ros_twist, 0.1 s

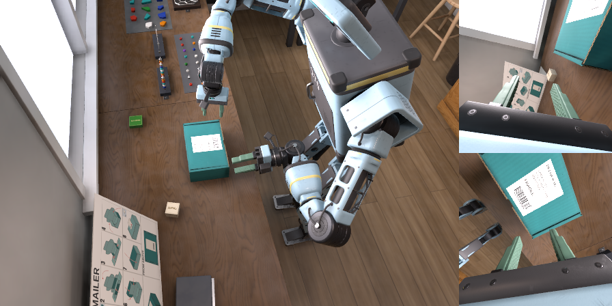R 468 -83 171, 0 0 -100, 96 -27 0, 52. L 421 158 157, 98 -1 -17, -17 0 -99, 60. Base. Camera 599 837 1252, -12 -55 -82, -98 18 3

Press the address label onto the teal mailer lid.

right_twist: {linear: {x: -0.015, y: -0.183, z: 0.063}, angular: {x: 0.00, y: 0.00, z: 0.00}}
right_gripper: {position: 0.060}
left_twist: {linear: {x: 0.000, y: 0.000, z: 0.000}, angular: {x: 0.00, y: 0.00, z: 0.00}}
left_gripper: {position: 0.060}
cmd_vel: {linear: {x: 0.000, y: 0.000}, angular: {z: 0.00}}
